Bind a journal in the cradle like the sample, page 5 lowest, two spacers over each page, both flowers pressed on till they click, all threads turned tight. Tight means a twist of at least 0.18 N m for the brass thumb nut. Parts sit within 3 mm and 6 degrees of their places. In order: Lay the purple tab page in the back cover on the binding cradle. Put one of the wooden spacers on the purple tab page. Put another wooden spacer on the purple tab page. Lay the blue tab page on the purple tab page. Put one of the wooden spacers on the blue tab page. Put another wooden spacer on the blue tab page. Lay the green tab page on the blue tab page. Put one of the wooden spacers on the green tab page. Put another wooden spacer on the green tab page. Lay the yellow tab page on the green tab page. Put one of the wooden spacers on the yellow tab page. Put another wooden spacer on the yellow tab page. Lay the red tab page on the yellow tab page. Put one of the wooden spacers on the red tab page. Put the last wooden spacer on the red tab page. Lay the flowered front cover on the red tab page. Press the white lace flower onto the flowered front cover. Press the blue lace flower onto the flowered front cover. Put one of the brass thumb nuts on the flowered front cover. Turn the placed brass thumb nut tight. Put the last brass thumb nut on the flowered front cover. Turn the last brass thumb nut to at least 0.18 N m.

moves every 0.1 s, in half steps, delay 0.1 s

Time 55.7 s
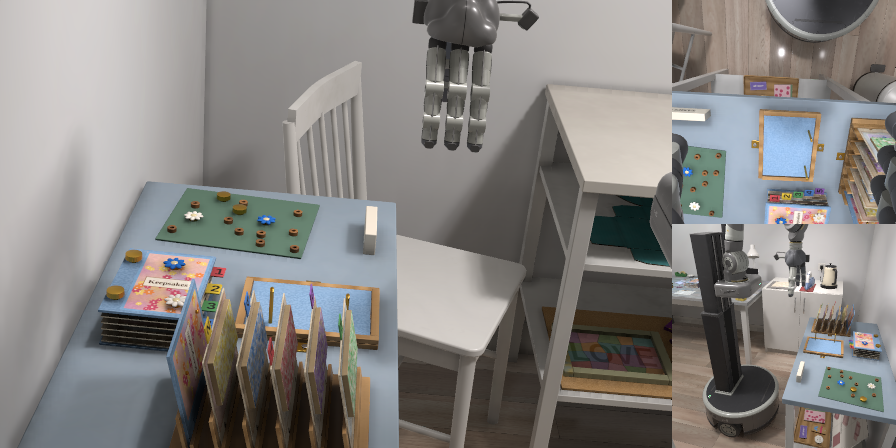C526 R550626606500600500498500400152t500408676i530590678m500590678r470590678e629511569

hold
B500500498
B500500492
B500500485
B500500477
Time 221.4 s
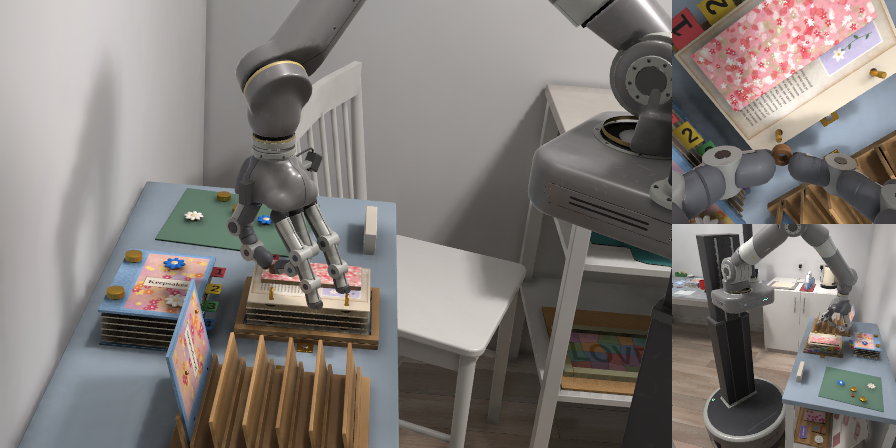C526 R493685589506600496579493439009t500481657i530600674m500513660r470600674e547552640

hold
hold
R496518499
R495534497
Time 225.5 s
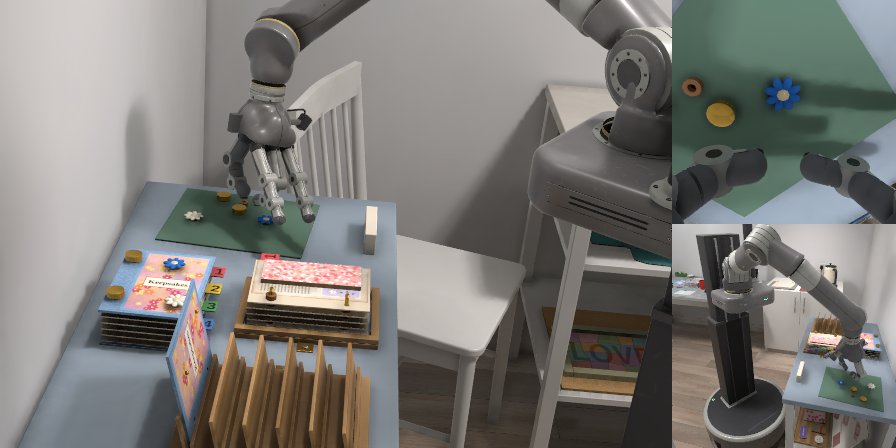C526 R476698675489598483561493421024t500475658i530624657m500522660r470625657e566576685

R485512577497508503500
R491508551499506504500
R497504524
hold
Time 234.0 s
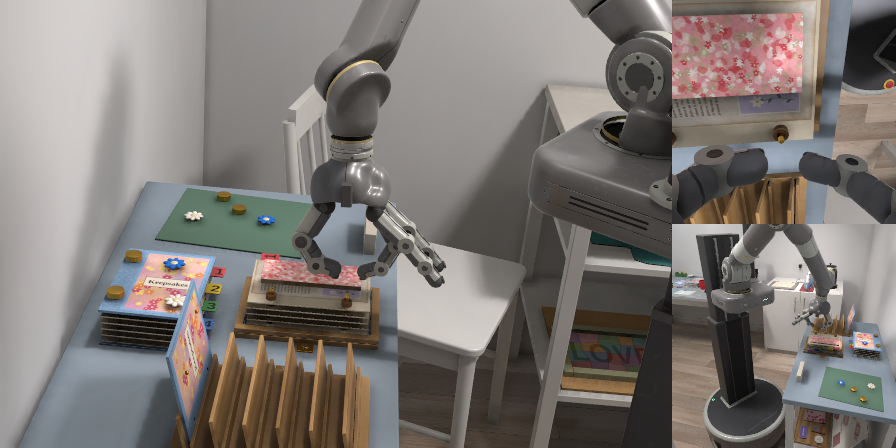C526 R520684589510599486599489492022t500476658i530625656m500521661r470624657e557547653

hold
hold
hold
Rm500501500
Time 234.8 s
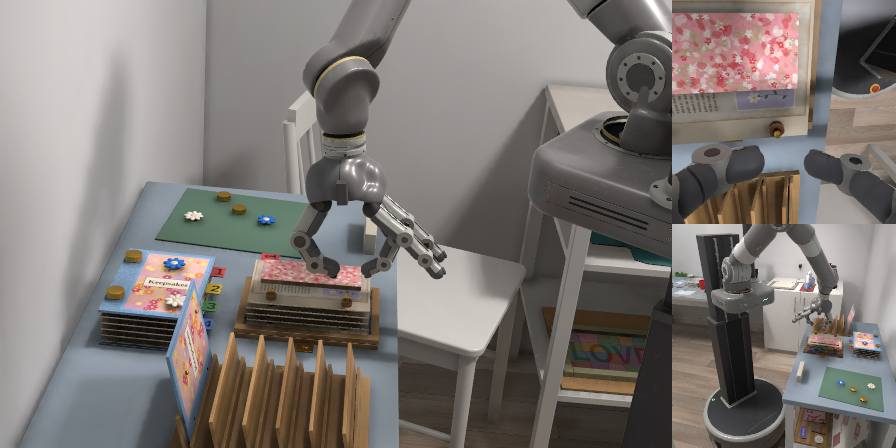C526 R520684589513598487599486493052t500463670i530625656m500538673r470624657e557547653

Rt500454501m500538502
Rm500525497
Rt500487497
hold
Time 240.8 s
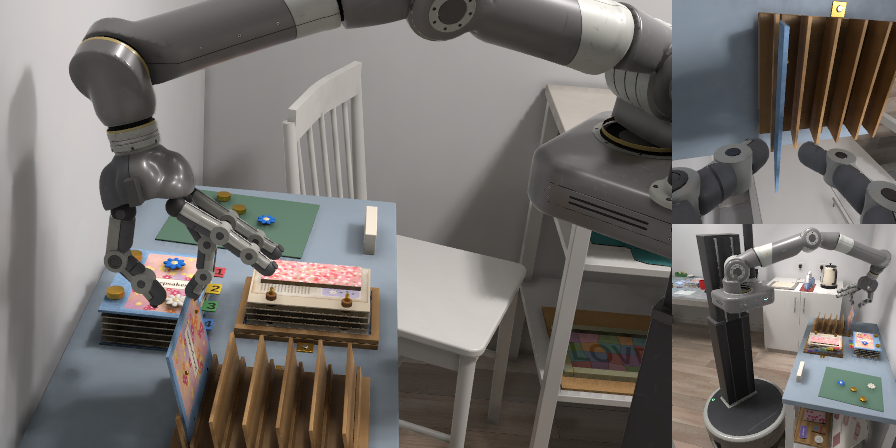C526 R465664537528594482596471499023t500475676i530625657m500522678r470625657e538576574

R508534500500500498500
R508536500
R508534500
R506526501
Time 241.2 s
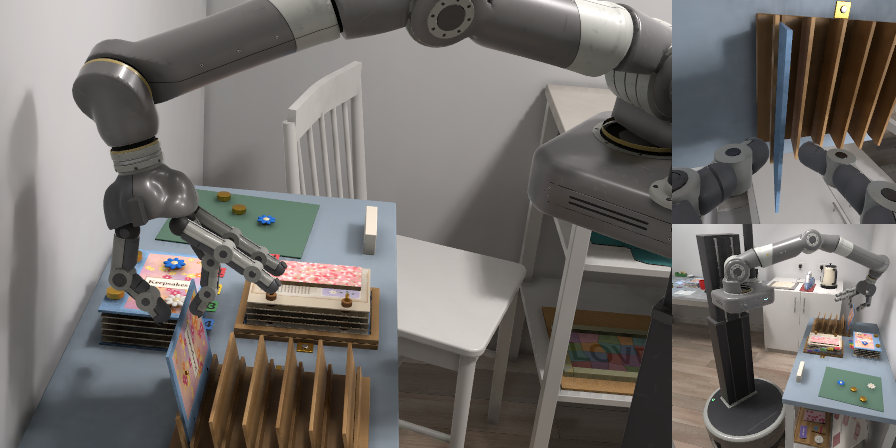C526 R466671537529594482595470499023t500475676i530625657m500522678r470625657e537578573

R504514501
hold
R500500500
Rt500504500m500496500
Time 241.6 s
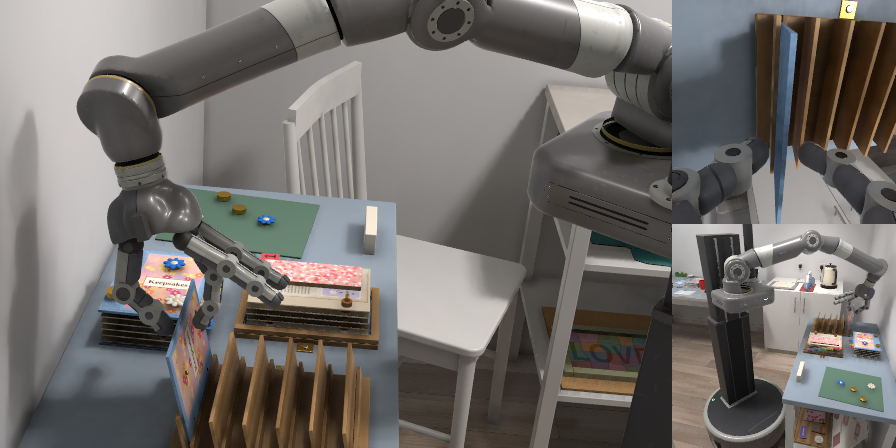C526 R467675537529594482595470499023t500475676i530625657m500522678r470625657e537578573

Rm500495500
Rt500504500
Rt500504500m500495500
Rt500504500m500495500
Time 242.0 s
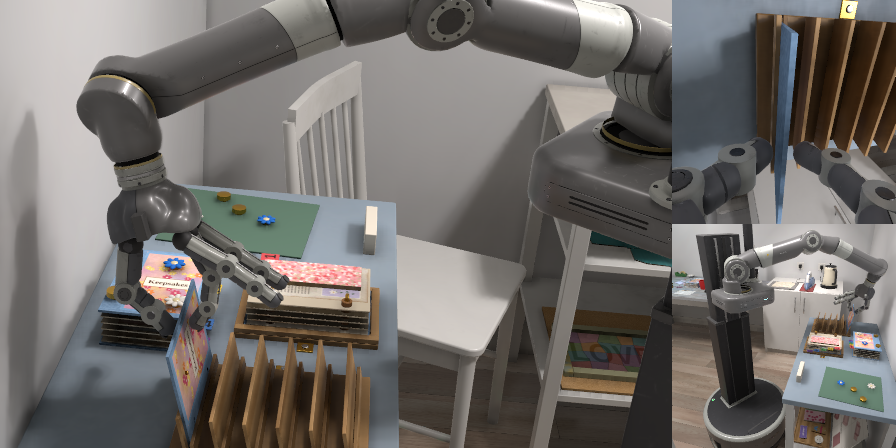C526 R467675537529594482595470499014t500479676i530625657m500517678r470625657e537578573

Rt500504500m500495500
Rt500504500m500495500
Rt500504500m500495500
Rt500504500m500495500
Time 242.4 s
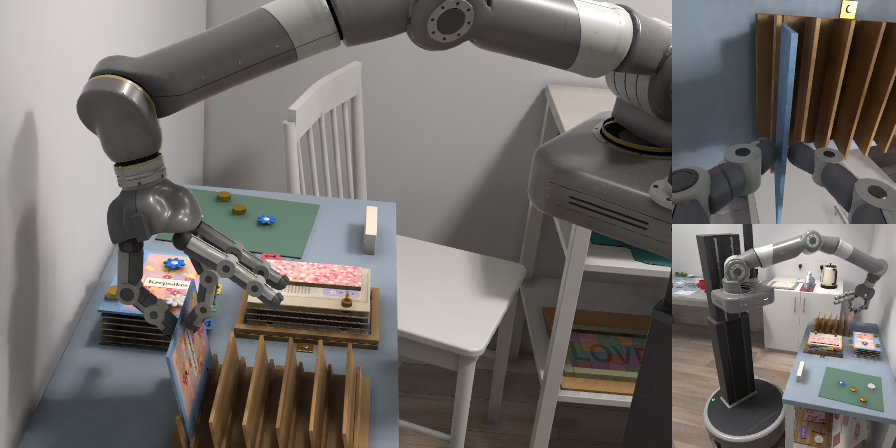C526 R467675537529594482595470499004t500484676i530625657m500511678r470625657e537578573

Rt500504500m500495500
Rt500504500m500500499
Rt500505498i500499501m500491496r500499501
Rt500515493i500496504m500475487r500494505
Rt500524487i500492507m500461476r500493506
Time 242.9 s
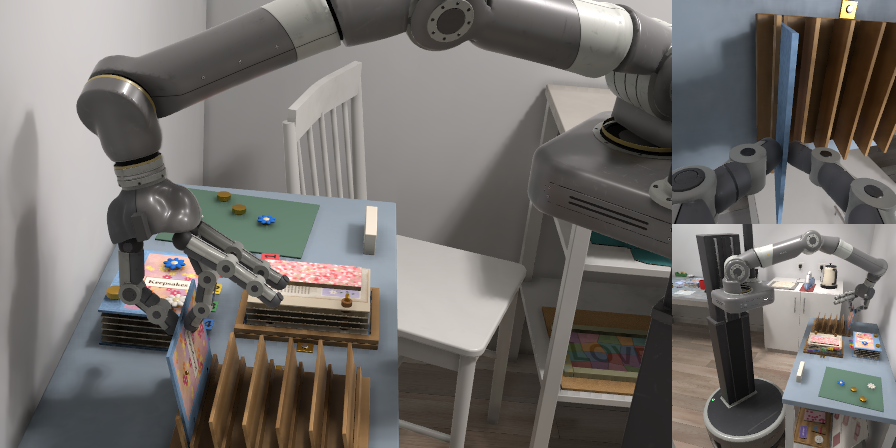C526 R467675537529594482595470499000t500487676i530624658m500509678r470623658e537579573

Rt500526485i500491508m500459473r500492506
R500496500i500492507m500459473r500492506
R496482501i500491506r500492506
R491462502i500493505r500492505
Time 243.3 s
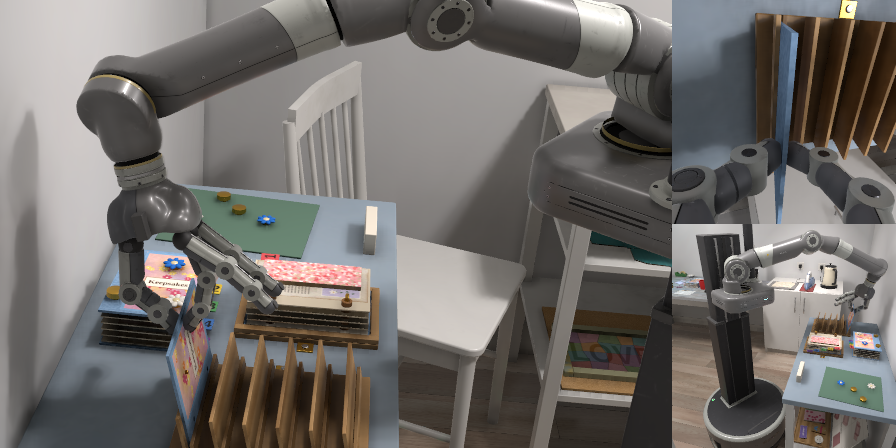C526 R467674537529594482595470499000t500488675i530613667m500508677r470614665e537578573

R485436501i500495503r500492505
R485418503498500500500r500492505
R492424519495508495500r500492505
R504446538490518490500r500492505
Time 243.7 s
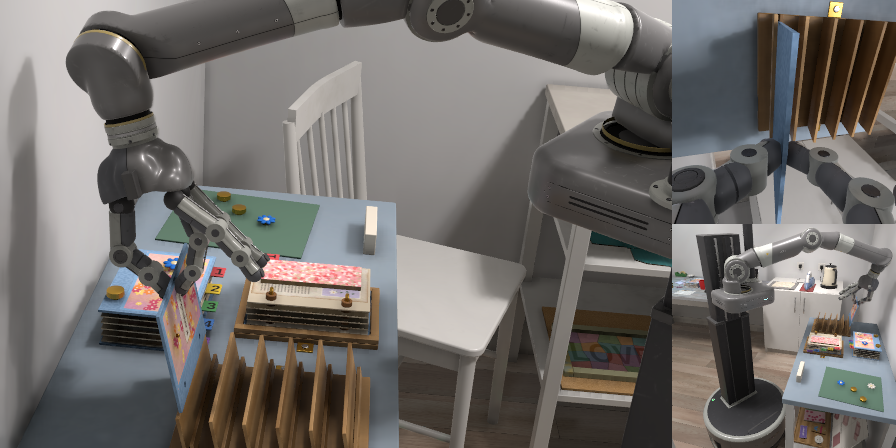C526 R464660537529594481595470498000t500488675i530603673m500508677r470605671e537576574

R521476556485526484500i500505497r500491504
R533496565482532482500
R538508570480534481500
R539510572480536481500
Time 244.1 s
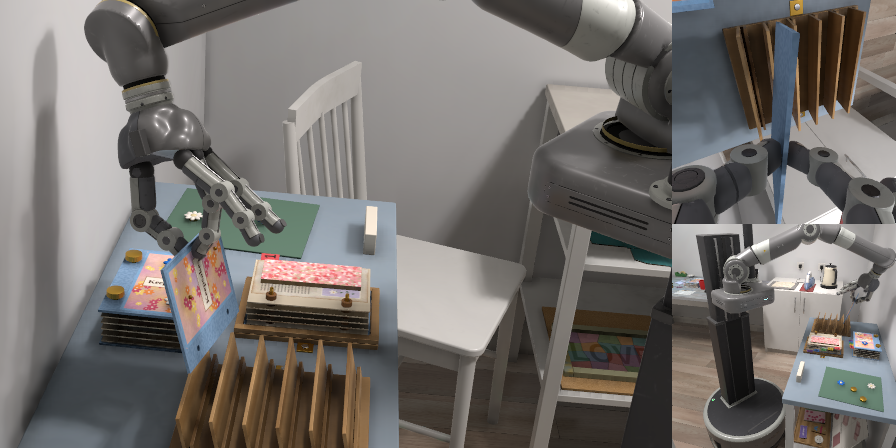C526 R470656551534585460588456480000t500488675i530607671m500508677r470595676e539563586

R539510572482536482500
R537510572482534482500
R538510570480534481500
R538510570480534481500
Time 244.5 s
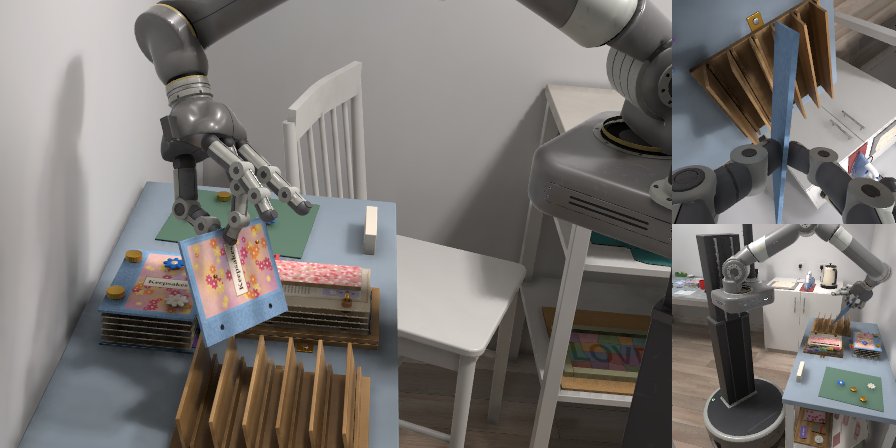C526 R478658565532575442575442467000t500488675i530607671m500508677r470595676e540556595

R540510570482534482500
R540512570482534480500
R540512570480534479500
R540510570480534481500
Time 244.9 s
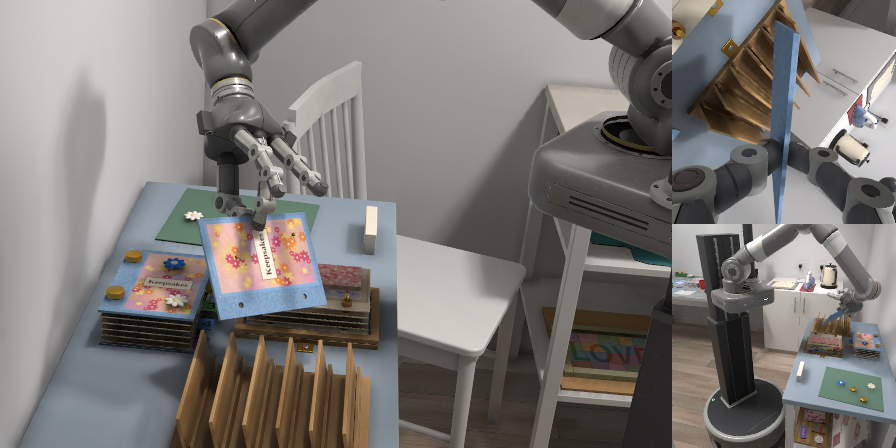C526 R487660582522558422552425459000t500488675i530607671m500508677r470595676e541553611

R542510571480534481500
R542510569480534481500
R540512568480534481500
R540512568482534482500e505510569
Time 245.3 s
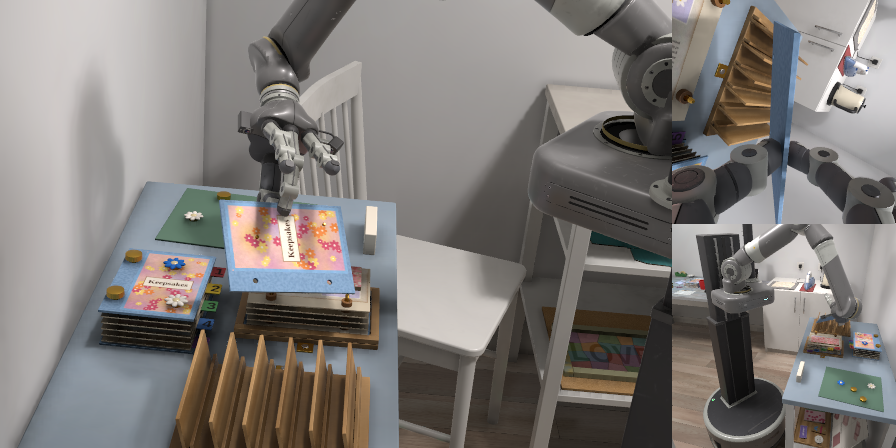C526 R495662595508545411532414459000t500488675i530607671m500508677r470595676e541553621

R540510568482534482500
R543514567480532481500
R538528560481530484500
R532542552485528484500
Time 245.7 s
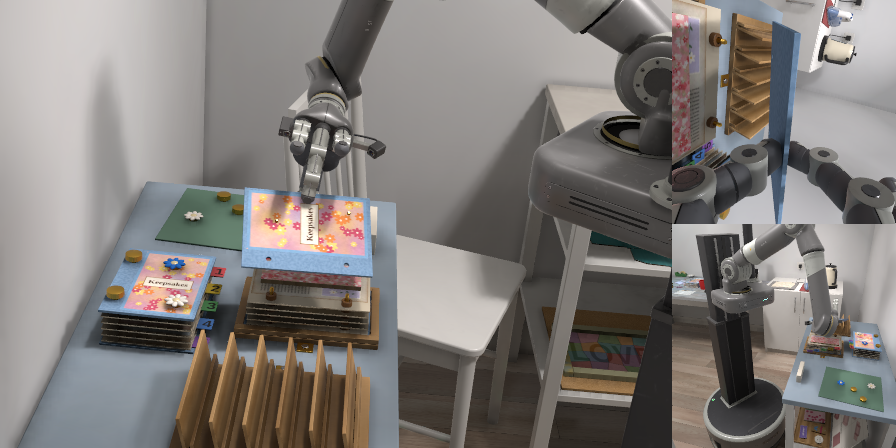C526 R504666612486530406507405469000t500488675i530607671m500508677r470595676e542558640

R520548531490516490500
R508546512
R500528500500500500500
R500508498
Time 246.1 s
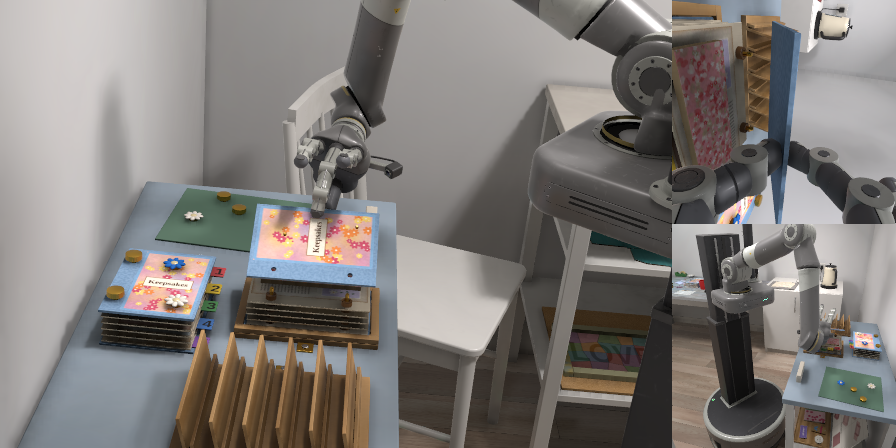C526 R507675616481526405501404473000t500488675i530607671m500508677r470595676e540567646

hold
hold
R498516502
R500528502502500500500
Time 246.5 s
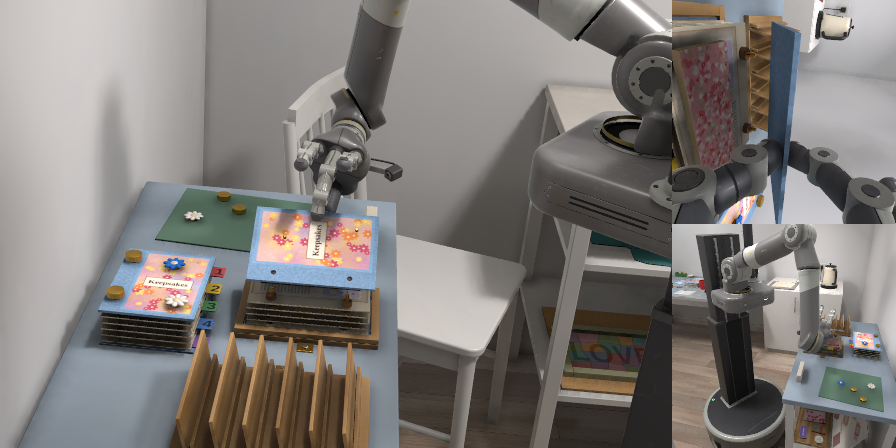C526 R507676616481527406501404472000t500488675i530607671m500508677r470595676e540568646

R500526502508500500500
R500518500516500500500
R500516498520500500500
R500516500520502500500
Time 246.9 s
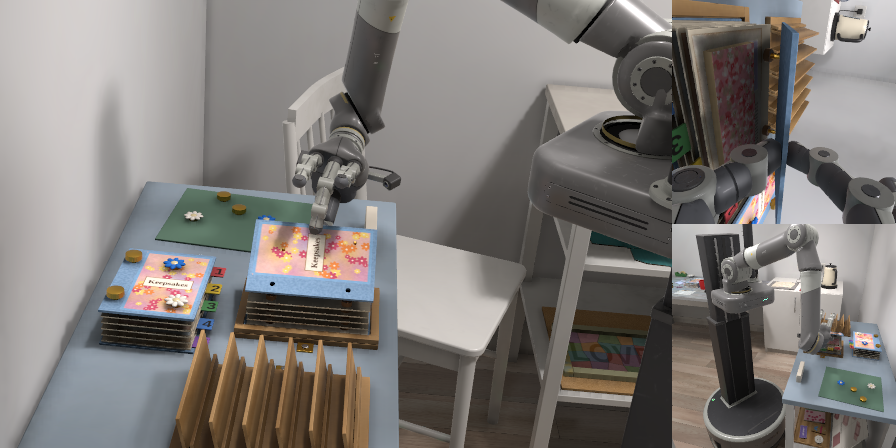C526 R507681616481536409501407463000t500488675i530607671m500508677r470595676e538567641

R500516500519502498500
R500512500516500500500
R500506500510500500500
R500502500504500499500m500460475r500499501
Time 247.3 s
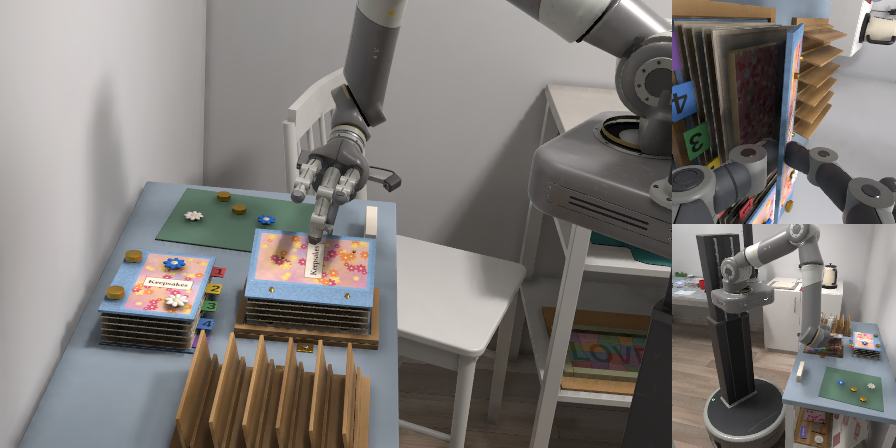C526 R507684616480545413500411454000t500487675i530607671m500508677r470595676e538564635

hold
hold
R500494498510500500500
R500490498516500500500t500521490m500469483
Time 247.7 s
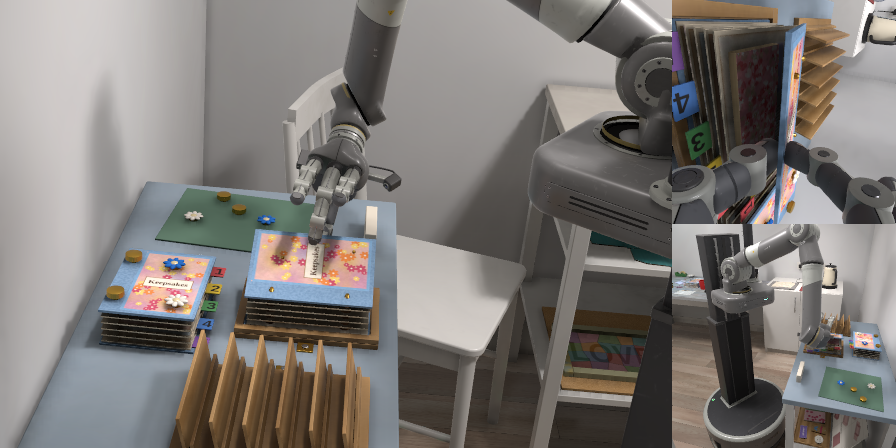C526 R507684616481548414500413451000t500487675i530607671m500508677r470594676e538563633

R500492498518500500500t500507497m500489495
R502502502520500500500t500499500m500501500
R499506504523500499500t500499499m500502500
R499508504523500499500t500501499m500499500
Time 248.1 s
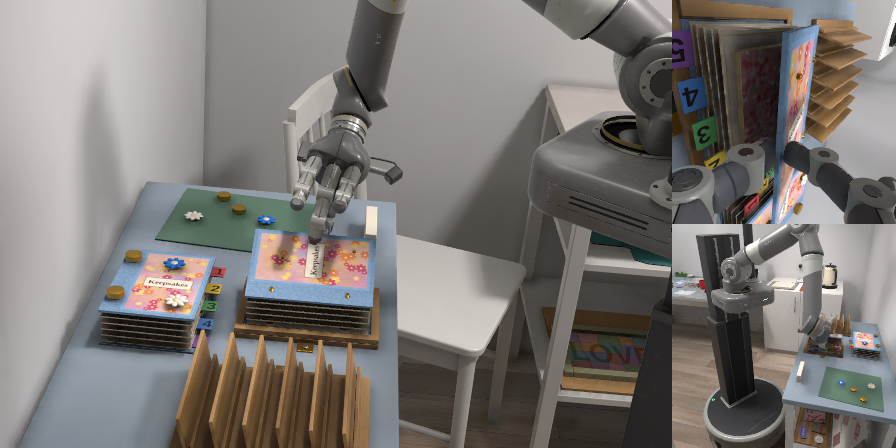C526 R507684616481560422500421439003t500484676i530607671m500510677r470594676e539557624

R501508506520500500500t500501499m500501500
R501510506520500500500t500498499m500503500
R501506504521500498500t500491499i500508494m500512500r500515492
R501502504521500498500t500490499i500507495m500512499r500517491
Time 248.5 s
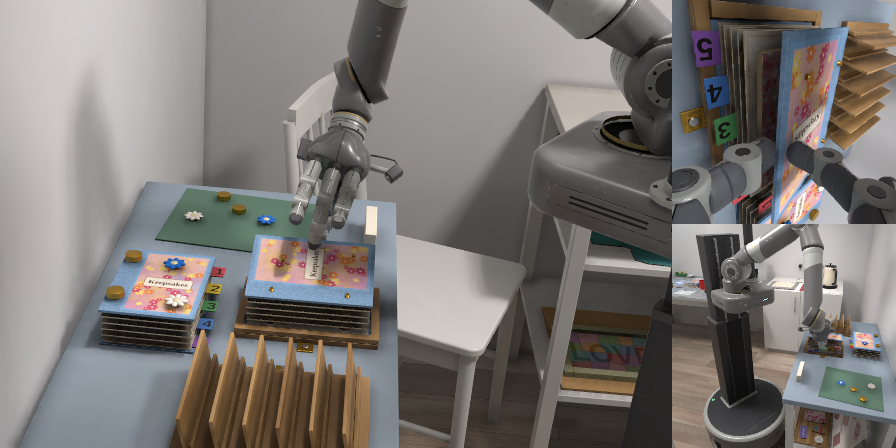C526 R507686618481572433500432427010t500481676i530608670m500514678r470597675e541553616

R501498504t500490500i500513490m500510500r500517490
R499492506m500503500r500516489
R499482506t500499501i500507495m500499501r500514489
R500476502t500503500i500505496
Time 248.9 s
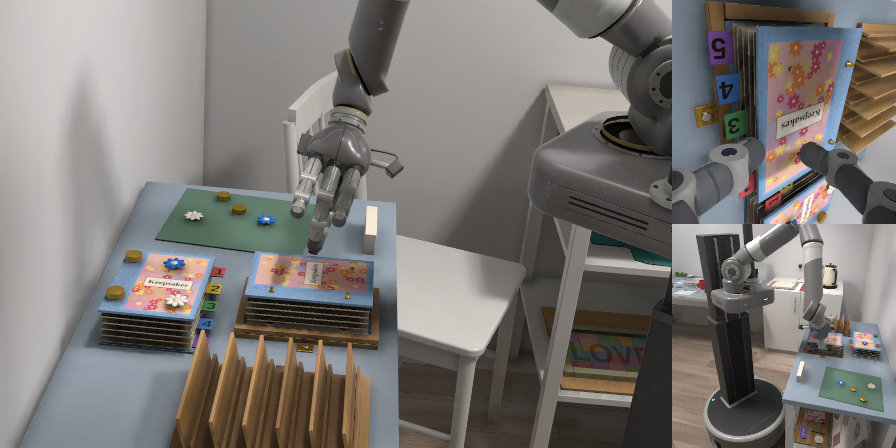C526 R507684619481575437500435424028t500472676i530619662m500523678r470618662e543550613

R502484498t500504500i500505495r500506495
R502494500
Rt500502500
hold
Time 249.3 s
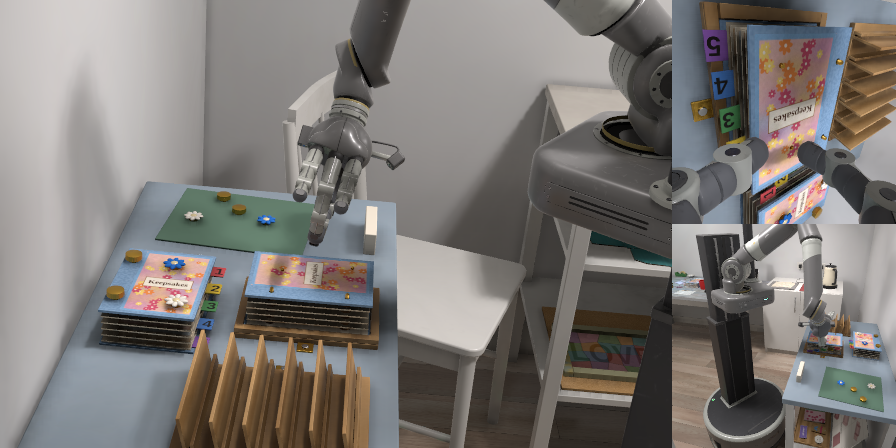C526 R507682619481575437500435424023t500475676i530624658m500521678r470624657e544549612

Rm500501500
Rt500491504m500510503
Rt500471507m500532506
Rt500445504m500549503
Rt500444499m500558497
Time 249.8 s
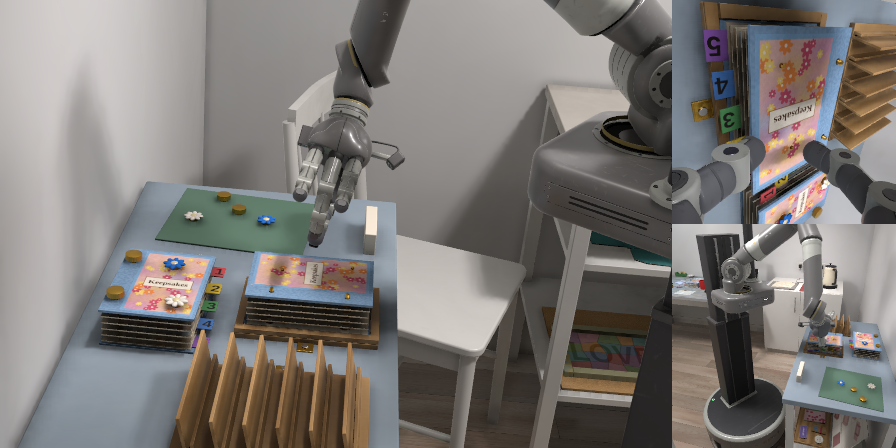C526 R507682619481575437500435424055t500461681i530624657m500540683r470624657e544549613

Rt500454493m500542494
Rt500475493
Rt500487495
hold
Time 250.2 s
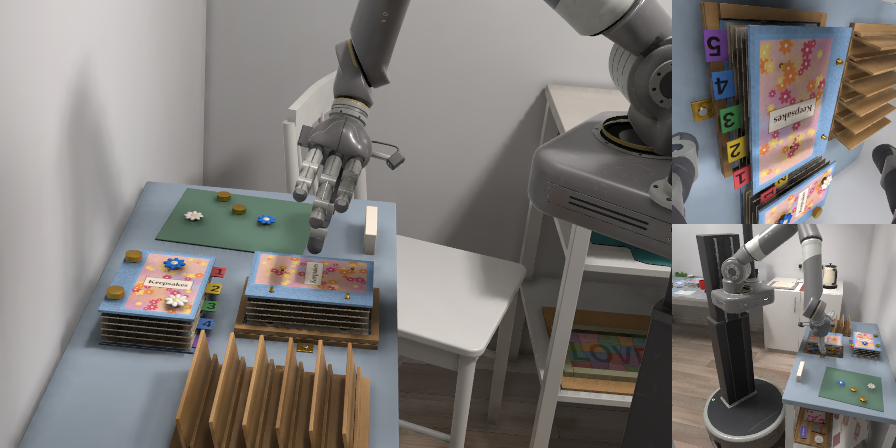C526 R507682619481575437500435424152t500411677i530624657m500589679r470624657e544549613

R498500500502498500500t500501499m500497499
R495502503505488507500t500511500m500488500
R492502508507476516500t500511500
R486504515511462525500t500511500m500489500
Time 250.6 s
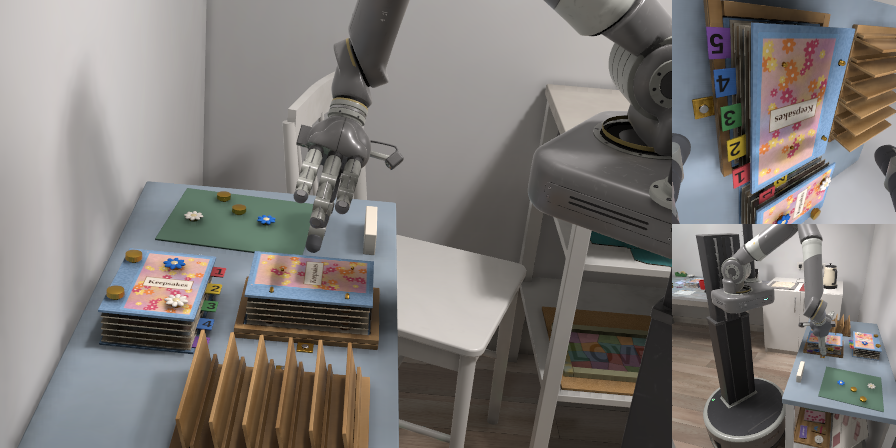C526 R506683619482576437507437422144t500415677i530624657m500582679r470624657e544549613

R480504518514450532500t500508499m500490499
R477506520515442536500t500507499m500489499
R477506522516438538500t500506499m500489499
R477506522518440541500t500506500m500488500
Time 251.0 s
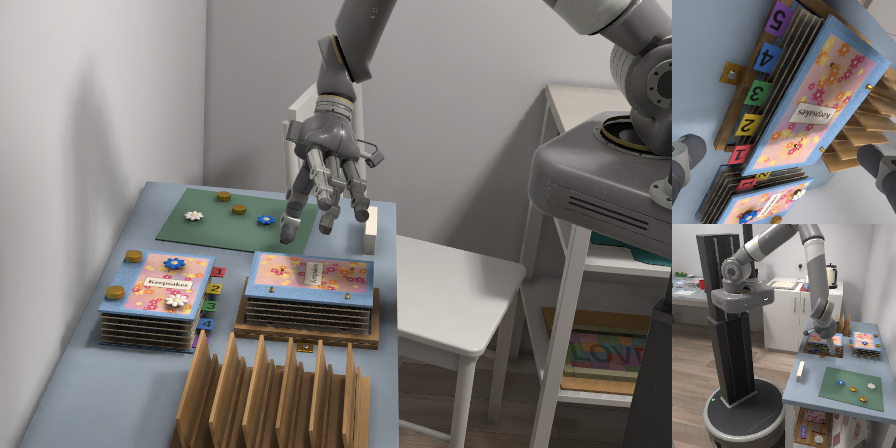C526 R502684624488578439552453429121t500425676i530624657m500569678r470624657e543550618

R477506522518440541500t500507500m500487500
R477506522518440539500t500508500m500487501
R477506522516438538500t500509500m500487500
R477506522516438538500t500509500m500488496
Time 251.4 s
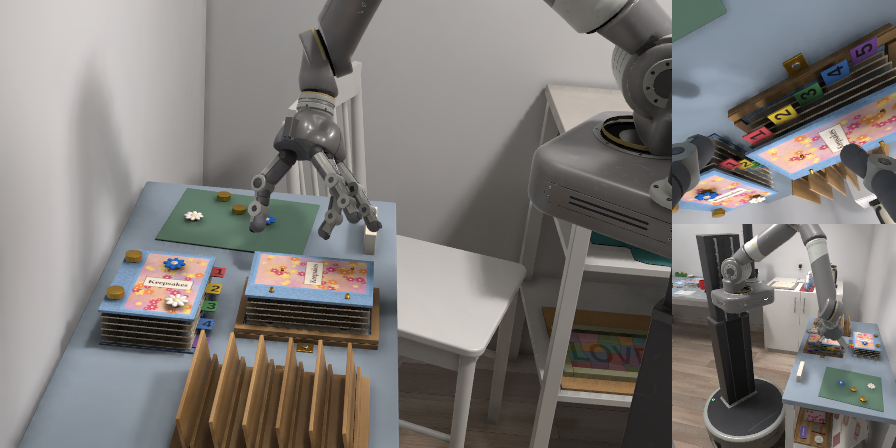C526 R497685629491583445590483460099t500432676i530624657m500554678r470624657e544550623

R479506520518440541500t500509500m500488491
R479506520518440541500t500510500m500487484
R479506520516440538500t500510500m500488486
R477506522516440538500t500510500m500496493
